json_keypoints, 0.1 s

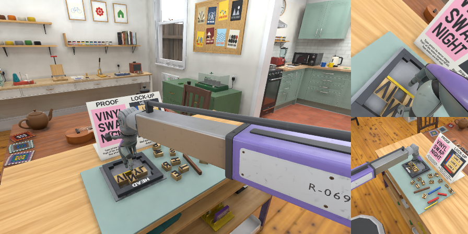R 795 289 62, -39 -7 -92, 90 15 -40, 26, tips 15 16 122, 15 79 123, 6 36 87, -9 31 78, -19 33 71. Base. Camera 144 388 550, 83 -40 -38, -43 -90 1
{"arm": {"points": [842.4, 296.7, 172.0, 774.3, 285.3, 71.2, 816.1, 292.2, 52.8], "thumb": [14.9, 16.3, 121.7], "index": [14.9, 78.9, 123.1], "middle": [6.4, 36.0, 86.5], "ring": [-8.7, 31.3, 78.2], "little": [-18.6, 32.5, 70.5]}, "base": [0.0, 0.0, 0.000]}

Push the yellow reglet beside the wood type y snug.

{"arm": {"points": [844.1, 296.1, 165.5, 773.4, 284.8, 66.5, 814.6, 291.5, 47.0], "thumb": [14.9, 16.5, 121.7], "index": [15.0, 78.6, 122.9], "middle": [6.4, 36.0, 86.6], "ring": [-8.7, 31.1, 77.6], "little": [-18.3, 32.5, 70.4]}}
